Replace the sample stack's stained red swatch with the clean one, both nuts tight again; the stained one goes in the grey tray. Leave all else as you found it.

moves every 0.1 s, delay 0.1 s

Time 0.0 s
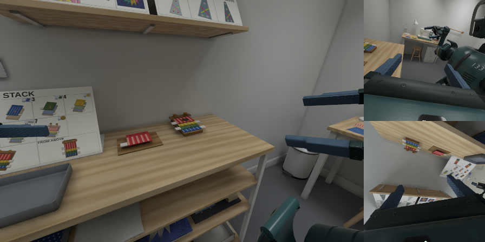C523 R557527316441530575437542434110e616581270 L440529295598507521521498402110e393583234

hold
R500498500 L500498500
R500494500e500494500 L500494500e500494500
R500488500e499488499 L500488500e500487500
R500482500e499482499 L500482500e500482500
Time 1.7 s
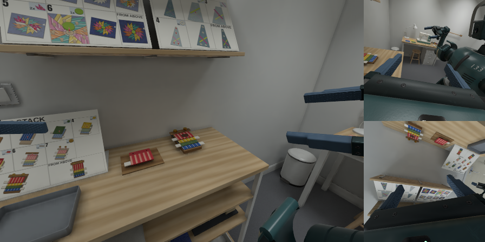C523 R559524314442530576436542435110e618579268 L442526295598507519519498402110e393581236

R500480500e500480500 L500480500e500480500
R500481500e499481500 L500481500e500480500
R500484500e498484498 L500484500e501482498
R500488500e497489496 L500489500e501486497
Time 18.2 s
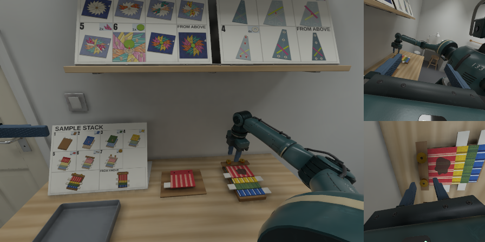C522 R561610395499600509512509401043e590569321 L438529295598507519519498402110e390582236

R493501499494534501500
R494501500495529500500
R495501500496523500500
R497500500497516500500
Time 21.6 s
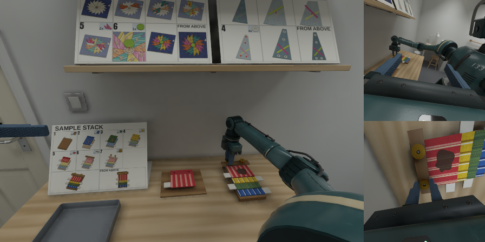C523 R558619396500600500527500404025e583572325 L438529295598507519519498402110e390582236

R500499500500445501500
R500499500500445501500
R500499500500445502500
R500499500500445502500
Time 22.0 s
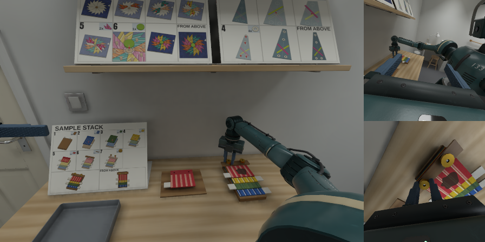C523 R557619396501600500594499466025e584570325 L438529295598507519519498402110e390582236

R500499501500445501500e503493499
R500499501500445501500
R500499501500445502500
R500499500500445502500
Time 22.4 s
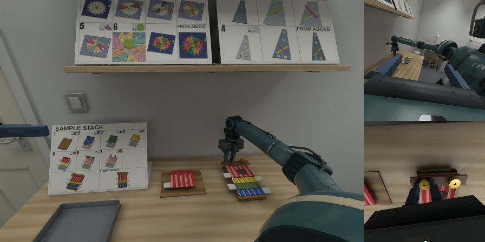C522 R558619396501600500589500546025e584568326 L438529295598507519519498402110e390582236

R500499500500445502500
R500499500500445502500
R500499500500445501500
R500499500500445501500
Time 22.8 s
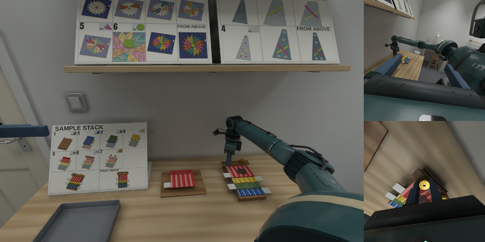C523 R558619396500600500525500597025e585567326 L438529295598507519519498402110e390582236

R500499500500444501500
R500499500500445501500
R500499500500449501500
R500499500500469501500
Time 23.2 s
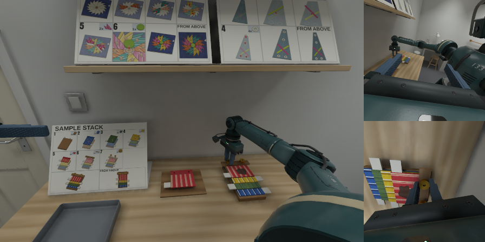C523 R558619396500600500445500583025e585567326 L438529295598507519519498402110e390582235

R500499500500489501500
hold
R500499500500500500500
R500499500500502500510
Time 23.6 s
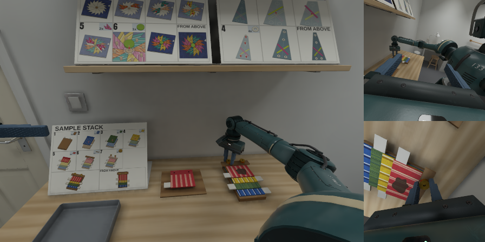C523 R558619396500600500430500571025e585566326 L438529295598507519519498402110e390582235

R500499500500508500509
R500499500500517499500
R500500500500533499500e500498501
R500501500500547499500
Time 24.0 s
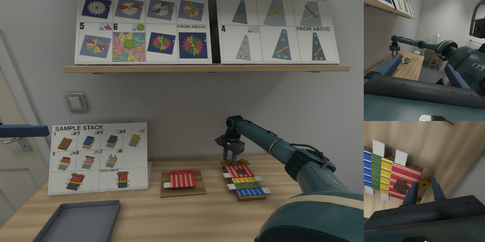C522 R557618396500600500446500584034e585566326 L438529295598507519519498402110e390582236

R500500500500554499500
R500500499499555499500
R500500500500555499500
R500501500500555499500
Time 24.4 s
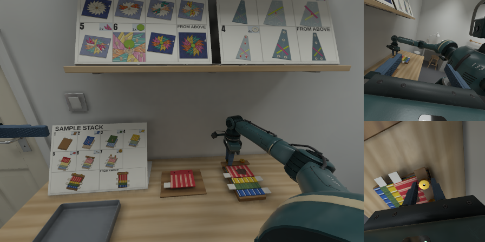C524 R559615395500600500523500597034e587564325 L440525293598507520520498402110e393579233

R500501499500555499500
R500500500500555499500
R500500500500555499500
R500500500500555499500
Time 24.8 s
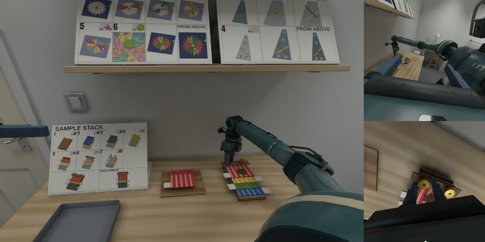C524 R559615395500600500587500548034e586565324 L440525293598507520520498402110e393579233

R500500500500555499500e500500500
R500500499500555499500
R500500500500556499500
R500500500500555499500
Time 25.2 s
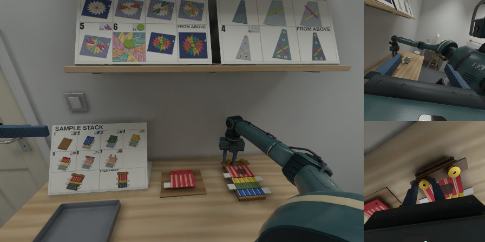C523 R558618396500600500597500476034e584569325 L438529295598507519519498402110e390582236

R500500500500555499500
R499500500500554499500
R500500500500554499500
R500500500500555499500
